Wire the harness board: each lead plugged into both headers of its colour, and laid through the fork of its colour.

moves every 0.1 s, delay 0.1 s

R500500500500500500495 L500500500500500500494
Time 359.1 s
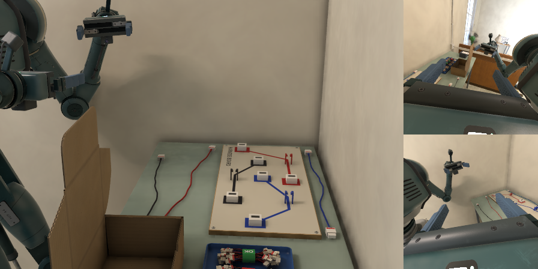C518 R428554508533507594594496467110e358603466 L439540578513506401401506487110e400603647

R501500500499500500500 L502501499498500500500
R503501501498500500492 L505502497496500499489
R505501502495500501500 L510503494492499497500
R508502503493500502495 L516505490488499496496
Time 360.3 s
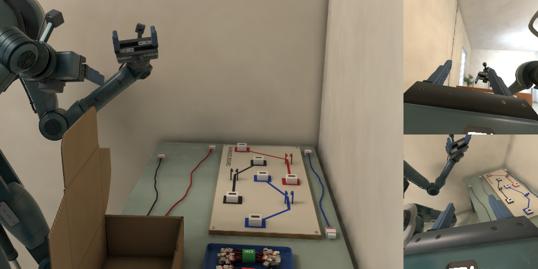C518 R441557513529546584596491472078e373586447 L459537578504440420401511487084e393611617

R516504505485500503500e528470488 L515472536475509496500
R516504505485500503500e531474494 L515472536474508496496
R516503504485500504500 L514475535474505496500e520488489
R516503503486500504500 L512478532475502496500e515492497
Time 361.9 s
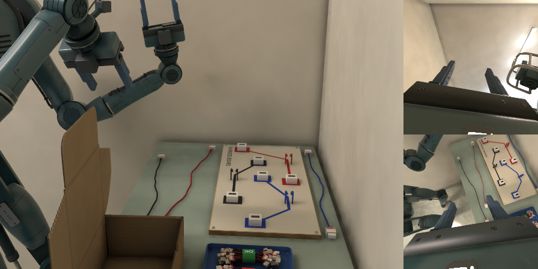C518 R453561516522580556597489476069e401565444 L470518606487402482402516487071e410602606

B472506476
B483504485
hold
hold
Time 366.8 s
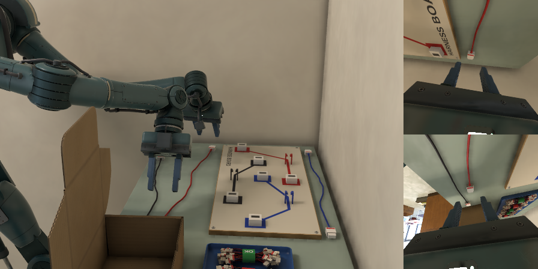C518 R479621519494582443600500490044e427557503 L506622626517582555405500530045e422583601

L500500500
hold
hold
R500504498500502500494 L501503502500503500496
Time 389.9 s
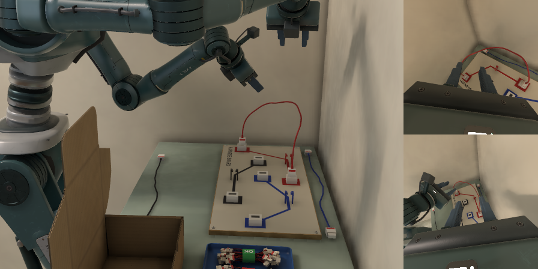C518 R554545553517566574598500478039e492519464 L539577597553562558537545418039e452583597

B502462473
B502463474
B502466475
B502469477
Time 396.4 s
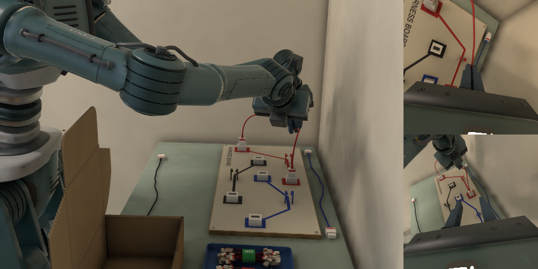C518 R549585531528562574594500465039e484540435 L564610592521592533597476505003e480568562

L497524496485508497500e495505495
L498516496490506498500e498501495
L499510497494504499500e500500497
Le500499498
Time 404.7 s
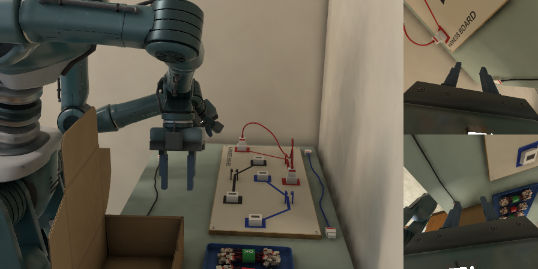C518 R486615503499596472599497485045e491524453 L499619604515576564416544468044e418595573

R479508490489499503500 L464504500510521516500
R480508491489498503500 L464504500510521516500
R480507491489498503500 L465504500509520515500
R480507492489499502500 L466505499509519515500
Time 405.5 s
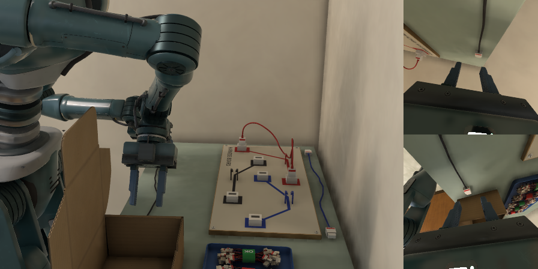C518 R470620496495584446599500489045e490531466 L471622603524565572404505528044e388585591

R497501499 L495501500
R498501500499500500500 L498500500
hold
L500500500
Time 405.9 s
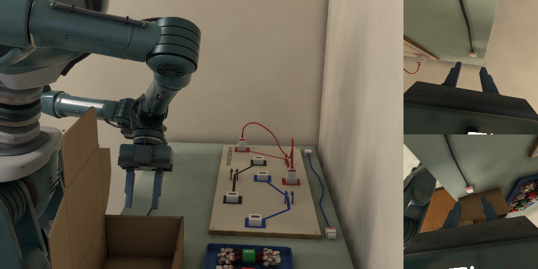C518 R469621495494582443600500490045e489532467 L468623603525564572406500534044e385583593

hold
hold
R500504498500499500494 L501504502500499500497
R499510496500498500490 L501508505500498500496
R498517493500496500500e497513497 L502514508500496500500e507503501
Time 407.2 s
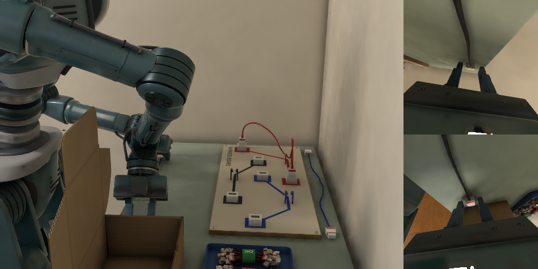C518 R468636489499582442600500500032e486545463 L470635612519564574403500525037e390585594

hold
hold
hold
R500500500500500500468 L500502501500499500464
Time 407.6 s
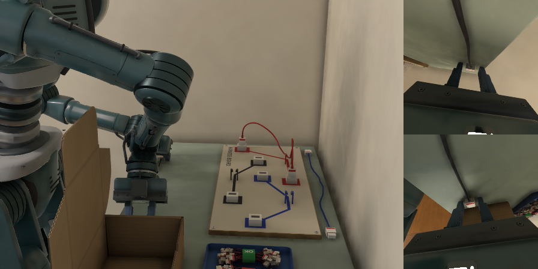C518 R468637488500582443600500500032e485546462 L470636612519564574403500525037e390585594

hold
hold
L498501501500500501500
hold
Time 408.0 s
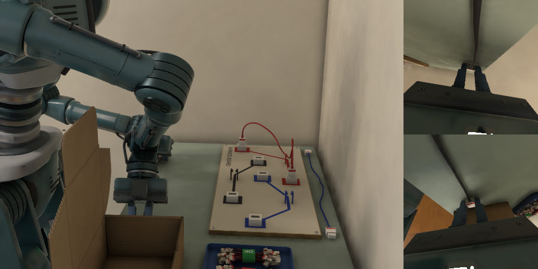C518 R468637488500582443600500500019e485546462 L471636612519564574403501525019e390585594

hold
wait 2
R500498501 L499498500
R500496501 L499494500
R500492501 L502488500500499499500
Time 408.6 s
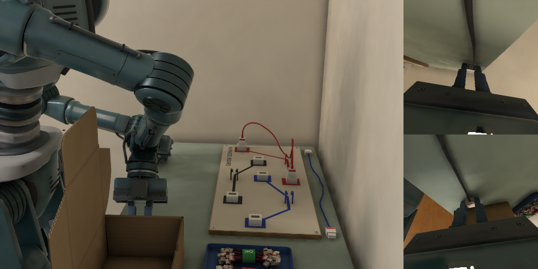C518 R468637488499582443600500500019e485546462 L471636612519564574403500525019e390585594

R500489501 L505483499500497497500
R503486503501501499500 L512478499499494494500
R506485505502502499500 L518474500499491492500
R511486508504504498500 L526472502499487488500
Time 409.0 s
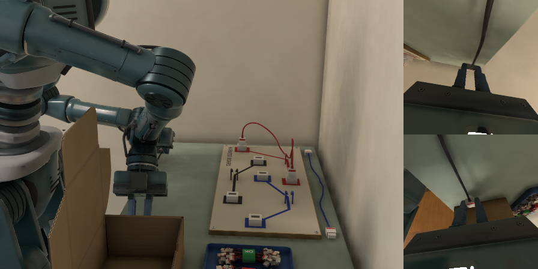C518 R468632489500582443600500499019e487544461 L473629612518564575402504520019e391586592

R516488511506505497500 L531473503499484485500
R521491515509507496500 L535474504499482483500
R525492517511508496500 L537475505499481482500
R528493518512509495500 L539474505499480480500e548512475
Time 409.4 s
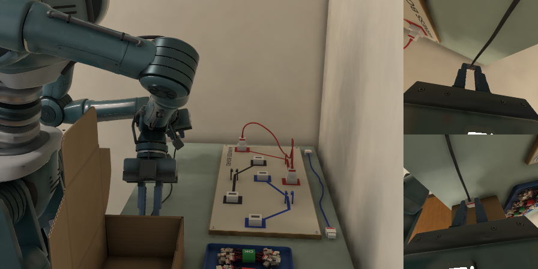C518 R474627494499587450600496492019e488539458 L485618613514562577403524499019e404592586

R529494519512510495500 L539475505499480480500e549508470
R529495519512510494500 L536476505499481481500
R529495520512509494500 L533478506499481481500
R526495520512508494500 L527483507499481481500
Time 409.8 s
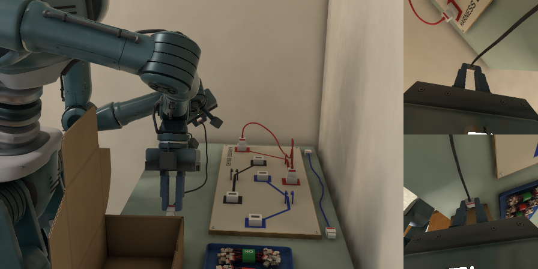C518 R486625502500594466597492477019e489536454 L501607615509560579418549471019e424595575

R523495521512506494500 L522488509499481480500
R517497522513504493500 L515493511499481480500
R511498523513502492500 L509497513500481480500
R505500524513500491500 L505501514500481480500
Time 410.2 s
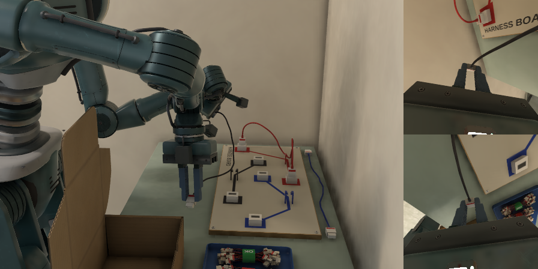C518 R495623510506598483594489466019e489536452 L510602619503560580446568451019e438594570

R501501525513498491500 L503502514500482480500e509498504
R499501525513497490500 L501503514500482480500e508499506
R499500526513497490500 L501503515500481480500e509498501
R499500526513497490500 L502503515499481480500e512496491
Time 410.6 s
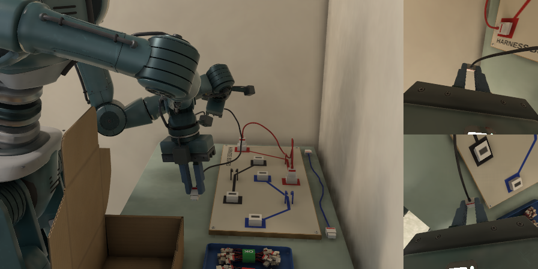C518 R496623521519598502592483466019e488538451 L512602625499560580482578441019e442593571

R498500525514497490500 L502503514499481480500
R499499523514497491500 L503503510500482480500
R502498521514497492500 L505503506500482480500
R507496517514496494500 L509504498499482480500
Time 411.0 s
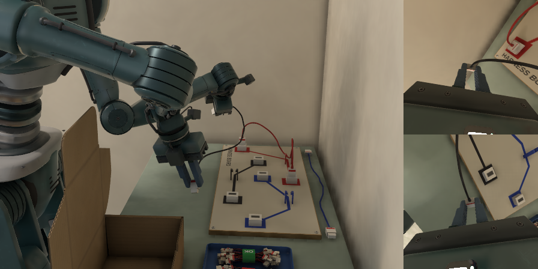C518 R496623532531592522591478466019e487542450 L513604630494562578522577440019e447591568

R511495513514494497500 L513505490497482480500e515493491
R516494508514493499500 L517505480497482479500e514493491
R520492504514493501500 L520506474496483479500e514492487
R522491501514492502500e500488482 L522506469496483479500e514491482
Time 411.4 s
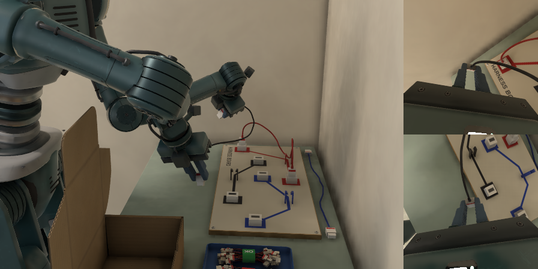C518 R499621538533584543593480469019e485544445 L518606627493567574558563449019e453588564

R523490499514492503500e502482485 L523506467496483478500
R523490499514491503500e505477493 L524506466496483478500
R523489500515491503500e509468504 L524506466496484479500e510491487
R522488502515492503500 L524505467496484479500e508494496
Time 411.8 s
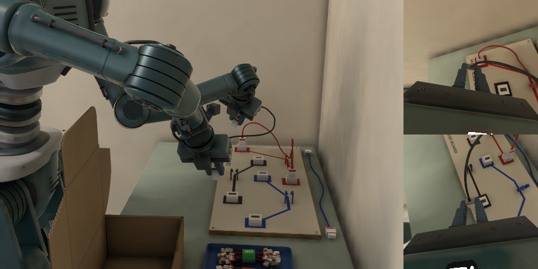C518 R509617537523575562597490477019e485538439 L528608613497572569585538463019e458584556

R522488501514493503500 L522505469496484480500e507495498
R520489500512493502500 L519504474497486483500e507496499
R517491499509494501500 L516504478497489486500e505497500
R510494500506496501500 L511502485498493490500e503498500
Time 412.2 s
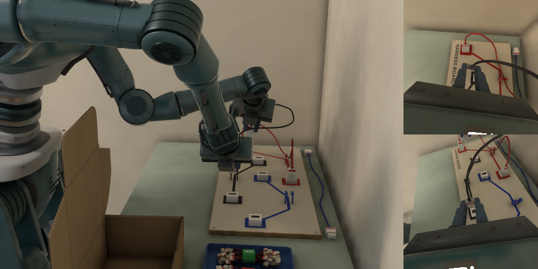C518 R518613537513562577599497486019e490522449 L537610600503576565598511482019e462582554

R505496500504497501500 L507502491499495493500
R502498500e500505498 L503501495
R501500500501500500500
hold
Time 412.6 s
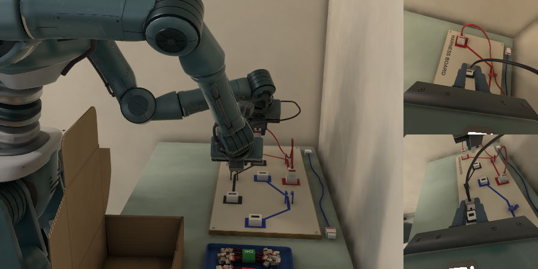C518 R521611537508558581600500491019e491521452 L540611596506576564600500490019e463581554

R499500500
R500500500
hold
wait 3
R498505499 L501505501
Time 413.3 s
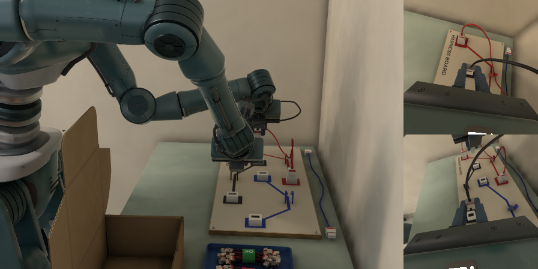C518 R521611537508557581599500490019e491522451 L540611596506576564599500490019e463581554

R496512499500499501500e499513498 L502510502
R494520498e497521494 L503516503
R492525497500499500500e497524497 L504520503
R493525497 L503521503
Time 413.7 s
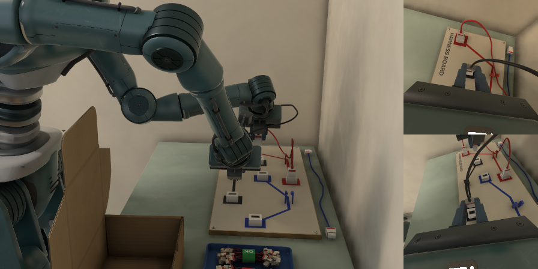C518 R519617536507557582600501491019e490526450 L541616596506576564600500490019e463581555

R495521498 L502517501
R498515499 L500512500
R500510500 L500508500
R500506501 L500506501499500500500
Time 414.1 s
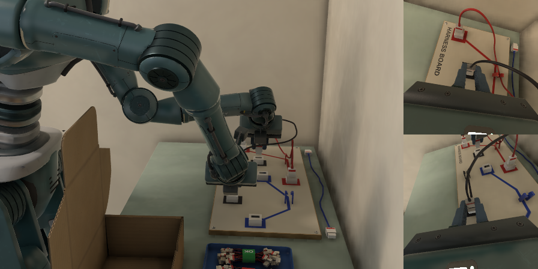C518 R517625536507557582600500492019e489534451 L542622597506576564599500490019e463581556

R500505501 L500505501
R500505500 L500504501
R500505500 L500504500
R500503500 L500504500
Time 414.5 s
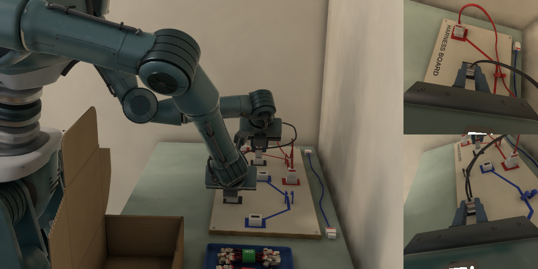C518 R517627536507557582600500492019e489536452 L542624597506577564599500490019e463582557

R500502500
hold
hold
R500500501
R500498501
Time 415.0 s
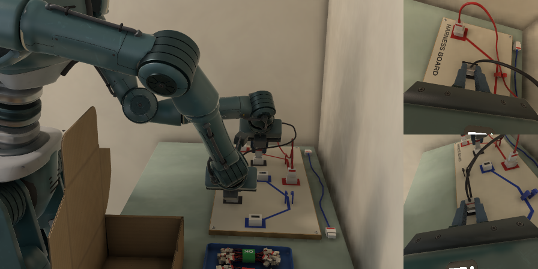C518 R517627536507557582600500492019e488536452 L542625597507577564599500490019e463582557

R500498502
R501500502
R501503502
R500504501
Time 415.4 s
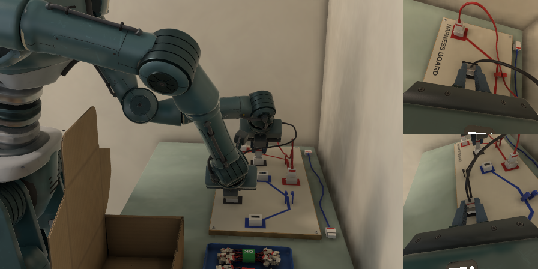C518 R518627536507557582600500492019e489536452 L542625597506577564599500490019e463582557

R500503500
hold
hold
R500507500 L500506500
R500509500 L500510500
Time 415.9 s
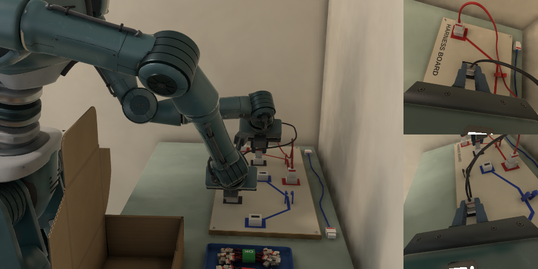C518 R518627537507557582600500492019e488537453 L542625597507577564599500490019e463582557

R500510500 L500510500
hold
hold
hold
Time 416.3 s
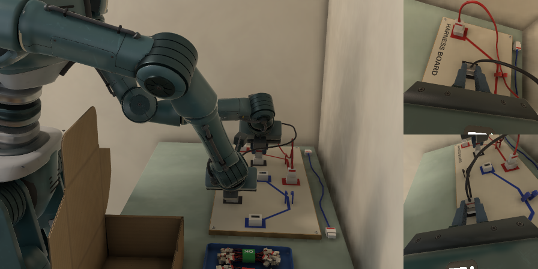C518 R518627537507556583600499492019e488538453 L542625597507576565599499490019e464581557

R500504500
R500499499
R499498499
R500499500
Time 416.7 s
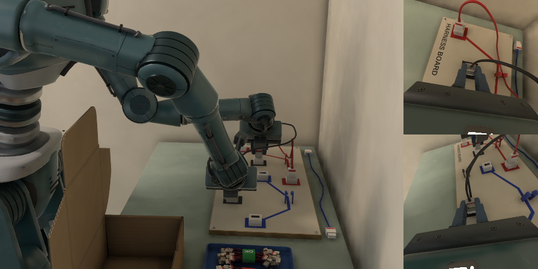C518 R518627536507557582600500492019e488537453 L542626597506576565600500490019e464581557

R501502500
R501504500
R500504500
hold
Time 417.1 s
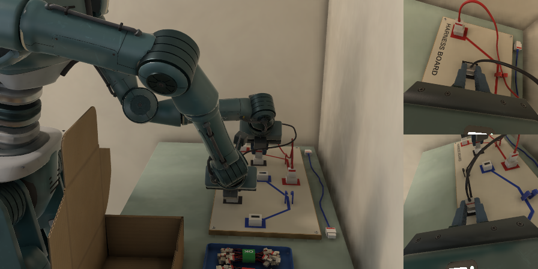C518 R517627536507557582600500492019e488536453 L542626597507576565600500490019e464581557

hold
R500501501
R500498501
hold
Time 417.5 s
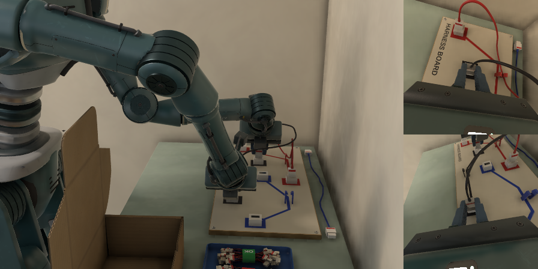C518 R517627536507557582600500492019e488536452 L542626597507576565600500490019e464581557

R501500501
R501503501
R501504501
R501504500
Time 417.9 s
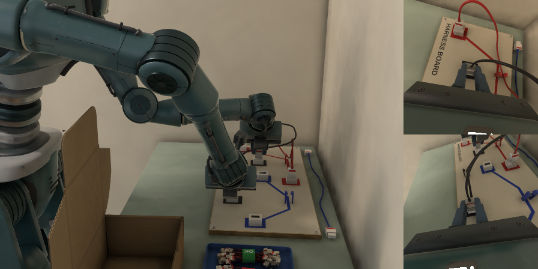C518 R517627536507557582600500492019e489536453 L542626597507576565600500490019e464581557

hold
hold
hold
R501506499
R500510499
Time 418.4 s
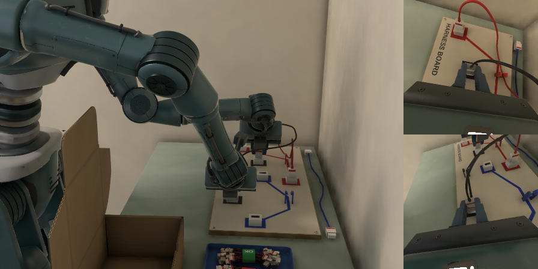C518 R517628537507557582600500492019e488537453 L542626597507576564600500490019e464581557

R501510499
hold
hold
R501510499 L500510500
R501512499 L500513500
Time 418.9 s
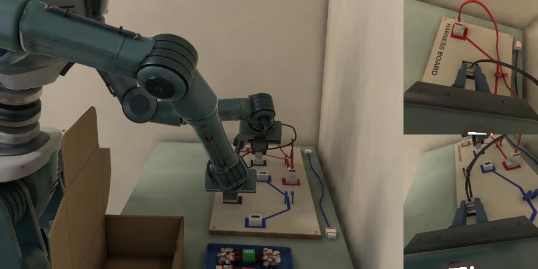C518 R517628537507556583600500492019e488538453 L542626597507576564599499490019e464581557

R501513499 L500515500
R501513499 L500515501
R501511499
hold
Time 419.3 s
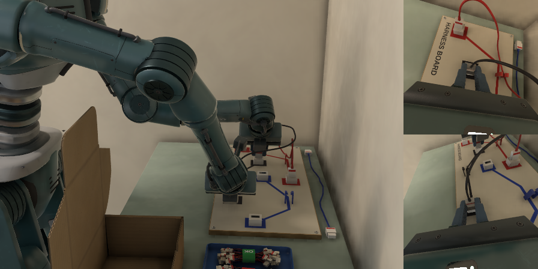C518 R517629537507555583600500492019e488539454 L542627597507576565600499490019e464581557

hold
R501511499 L500513500
hold
R501508499 L500510500
R501504500 L500506500
R501503500 L500505500
hold
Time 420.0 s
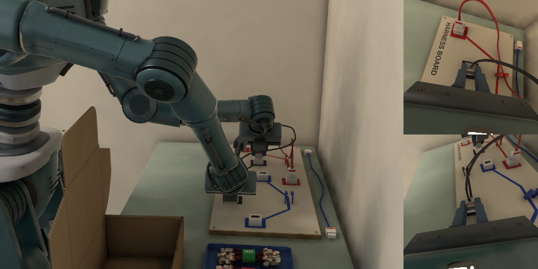C518 R517629537507556583600500492019e488539454 L542627597507576565600499490019e464582557

hold
R501500499 L500501500
R501499499 L500498500
R501498499 L500497500
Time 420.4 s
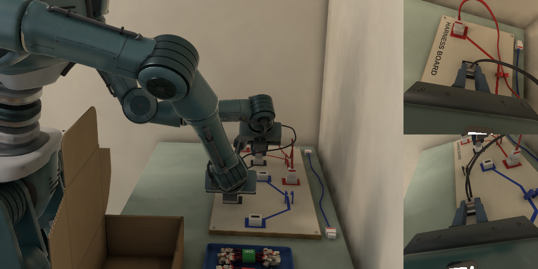C518 R517629537507557582600500492019e488538454 L542627597507577564599500490019e463582557

hold
hold
R501500499500500500515 L500499500501500500515
R501501499 L500500500
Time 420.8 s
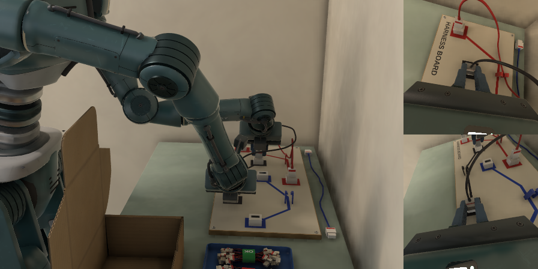C518 R517629537506557582600501492019e488538454 L542627597506577563599500490020e463582556

R501500498 L499500498
R499498497500500500507 L499498497
R499492493 L497492495e497501499
R499486489 L494486493
